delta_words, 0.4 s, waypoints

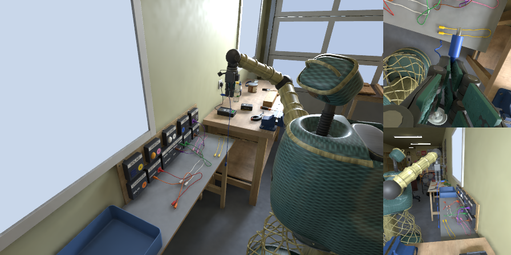R 232 462 1286, -3 100 1, 47 0 88, 5. Base. Camera 942, -1 48 88, 100 2 0

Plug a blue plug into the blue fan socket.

R right 0 close 5 B500500500
